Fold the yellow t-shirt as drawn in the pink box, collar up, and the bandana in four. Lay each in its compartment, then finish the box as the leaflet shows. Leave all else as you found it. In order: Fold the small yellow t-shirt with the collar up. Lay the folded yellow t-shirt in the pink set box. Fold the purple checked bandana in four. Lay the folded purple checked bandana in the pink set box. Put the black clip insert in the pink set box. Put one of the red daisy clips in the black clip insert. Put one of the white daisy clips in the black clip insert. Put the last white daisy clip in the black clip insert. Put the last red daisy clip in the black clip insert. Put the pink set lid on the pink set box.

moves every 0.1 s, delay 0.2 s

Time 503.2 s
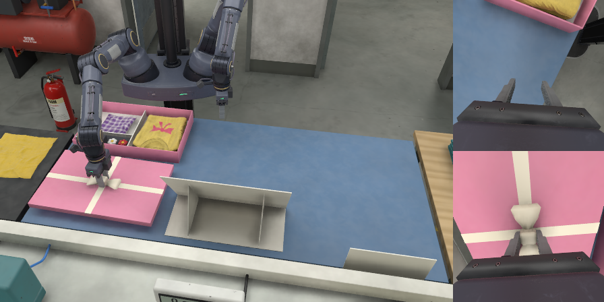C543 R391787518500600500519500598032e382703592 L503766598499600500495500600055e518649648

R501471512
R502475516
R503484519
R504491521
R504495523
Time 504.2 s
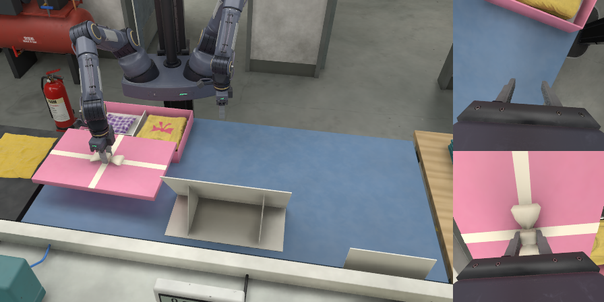C543 R394772536500600499519501598032e377679604 L503766598499600500495500600055e518649648

R506497531
R507498533
R507498532
R507499531501499500500
R506498529
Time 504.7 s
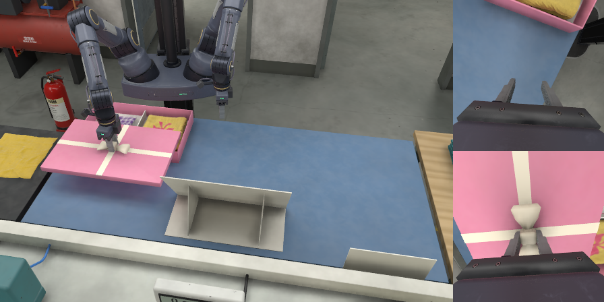C543 R397772552500600499518500598032e376669612 L503766598499600500495500600055e518649648

R506499529
R506498529
R506499530
R506499529
R506499529
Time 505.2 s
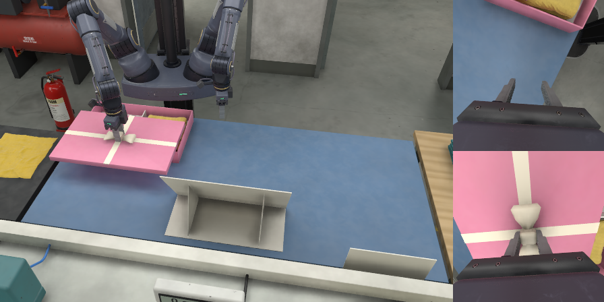C543 R401772566500600500517500598032e375662619 L503766598499600500495500600055e518649648

R506499529
R506500529
R506500529500499500500
R506500529
R506500528
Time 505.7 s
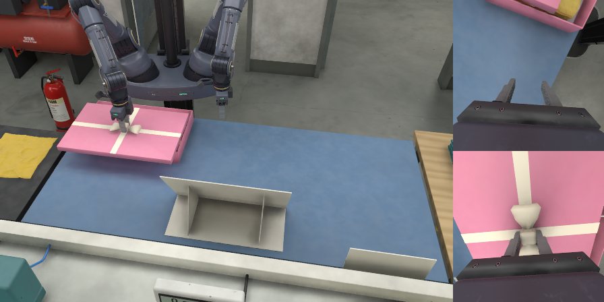C543 R404772581500600500517500598032e376656626 L503766598499600500495500600055e518649648

R505501528
R505502527
R504503526
R503505523
R503506519
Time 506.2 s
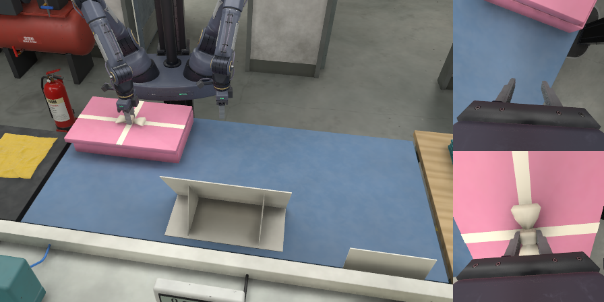C543 R407773594500600500517500599032e377652631 L503766598499600500495500600055e518649648

R502506514
R501504508
hold
hold
hold
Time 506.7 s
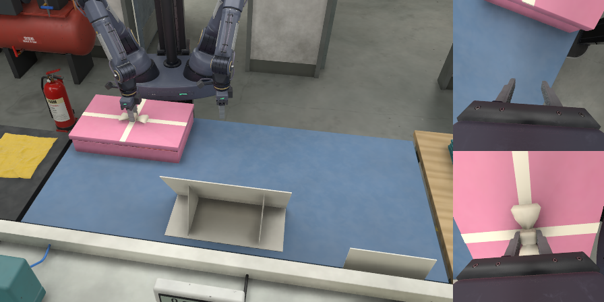C543 R408776601500600500517500599032e378651632 L503766598499600500495500600055e518649648

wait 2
R500500501
R500501501
R500502501
R500502501
R500502501
R500502501
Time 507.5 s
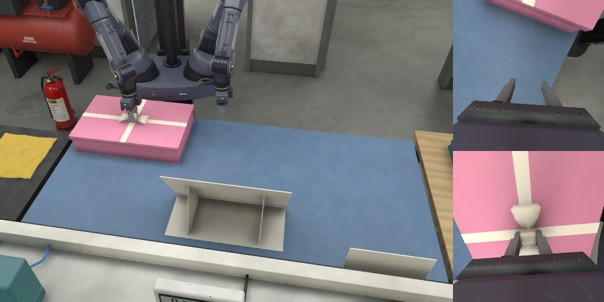C543 R408777601500600500517500599032e379652632 L503766598499600500495500600055e518649648

R500502501
R500502501
R500502501
R499502501
R499502501
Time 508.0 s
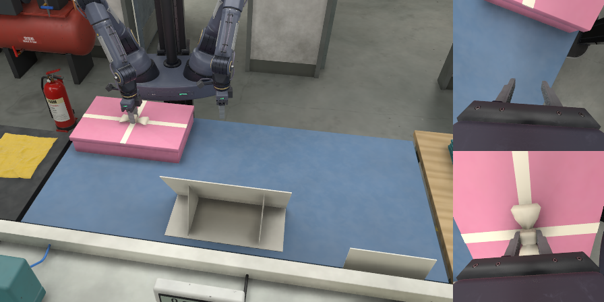C543 R408779601500600500517500599032e380652630 L503766598499600500495500600055e518649648

R500502501
R500502501
R500502501
R500502501
R500502501
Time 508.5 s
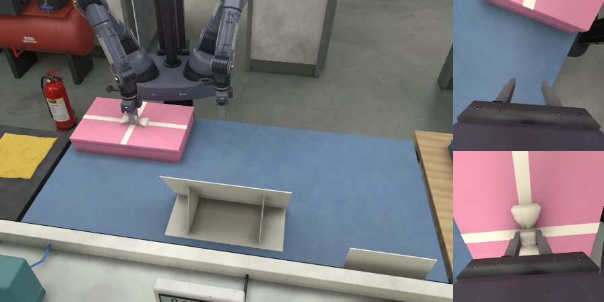C543 R408780601500600500517500599032e380653629 L503766598499600500495500600055e518649648

R500502501
R499502501
R499502501
R500502501
R500502501
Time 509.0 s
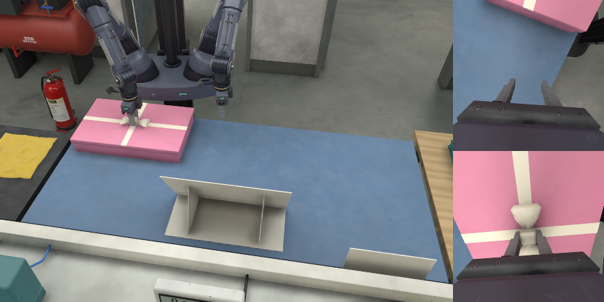C543 R408782601500600500517500599032e381654627 L503766598499600500495500600055e518649648

R500502501
R500502501
R500502501
R500503501
R500499501
hold
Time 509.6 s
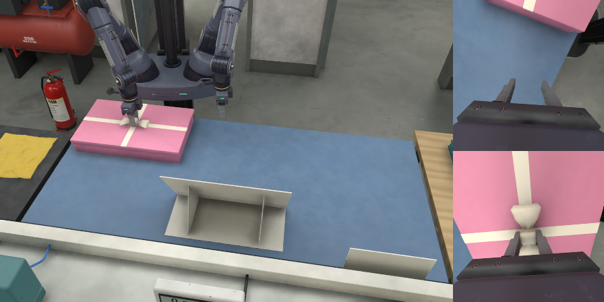C543 R408783601500600500517500599032e382655626 L503766598499600500495500600055e518649648

hold
hold
hold
hold
R500500501500500500523
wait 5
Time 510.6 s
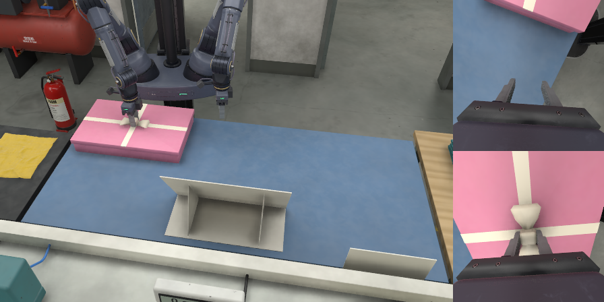C543 R408783601500600500517500599037e382655626 L503766598499600500495500600055e518649648

hold
hold
R500491501 L501496501
R500482501500500500504 L502492501500500500504
R499472501 L504487500
R499467501500500500508 L505485500500500499508
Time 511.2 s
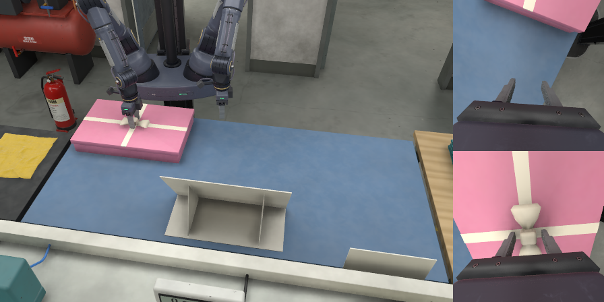C543 R408782601500600500517500599055e381654627 L503766598499600500495500600055e518649648

R497465501 L506484500
R494466502500500500507 L507484500500500500506
R486466504 L507483500500500500500
R478468507500500500507 L507483501500500500507
R469470510 L506484502
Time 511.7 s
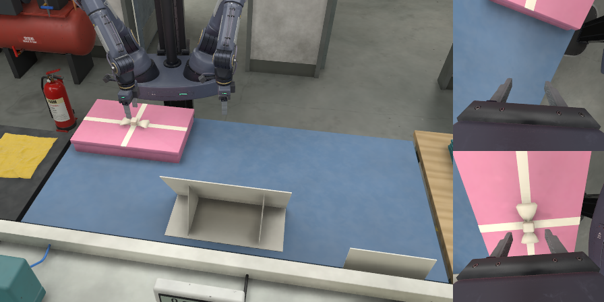C543 R406766602500600500517500599070e374648641 L506759597500600500495500600069e519647654

R465473511500500500504 L507485502500500500504
R464477511 L507487501
R465482511500500500503 L507488501500500500503
R465486511 L507489501
R466488511 L507489501
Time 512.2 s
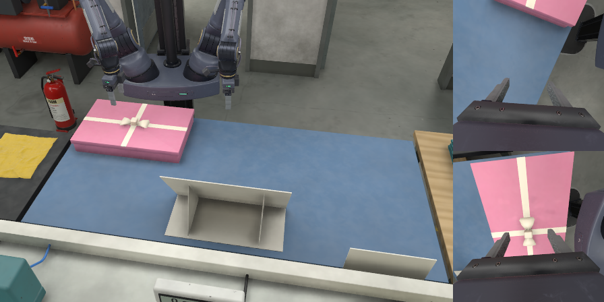C543 R392751606500600500517500599081e365645662 L510751597500600500495500600080e520646660

R466489511 L506490501
R465489511500500501504 L506491501500500500505
R463489511 L507491501
R462490512 L507491501
R461492512500501500500 L507492501
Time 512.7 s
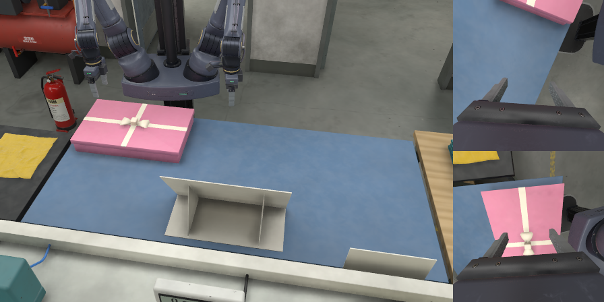C543 R374745611500600500516500599088e363645677 L513746597500600500495500600088e521645663

R461494512 L507493501
R461495512 L506494501
R463496512500500501503 L506494501
R470498510 L505496501
R477499508 L504497501
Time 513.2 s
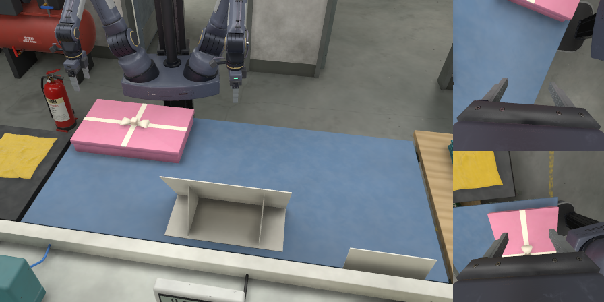C543 R354741617501600500517500599088e364645685 L517742597500600500495500600088e521645666

R487499504500500500500
hold
hold
hold
hold
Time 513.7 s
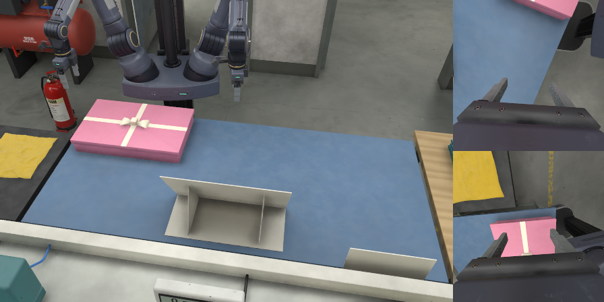C543 R344741620501600500517500599091e364645685 L518741597500600500495500600088e521645666

hold
hold
hold
L499500501
hold
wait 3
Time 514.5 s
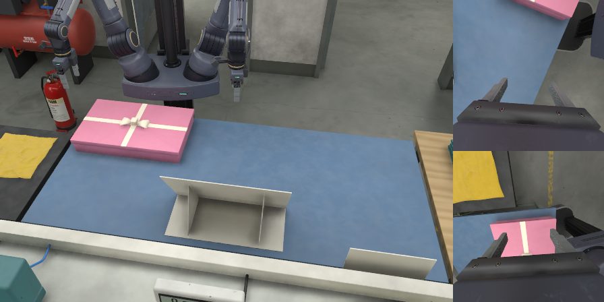C543 R344741619500600500517500599091e364645685 L518741597500600500495500600088e521645666

hold
hold
hold
hold
hold
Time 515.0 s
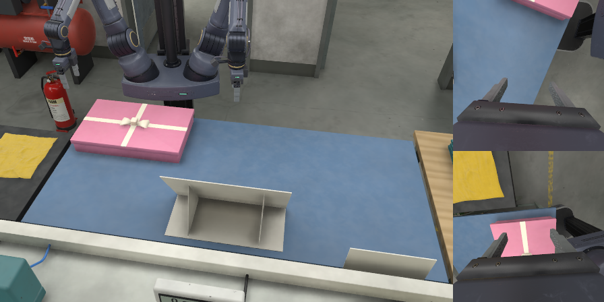C543 R344741619500600500517500599091e364645685 L518741597500600500495500600088e521645666

hold
hold
hold
hold
hold
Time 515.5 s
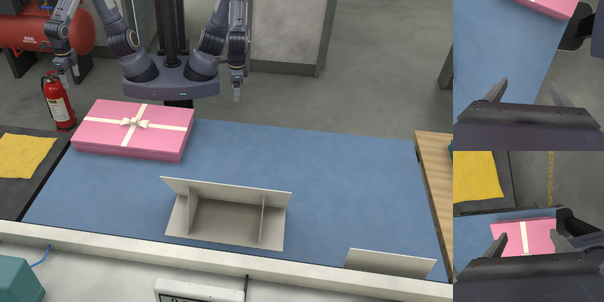C543 R344741619500600500517500599091e364645685 L518741597500600500495500600088e521645666

done
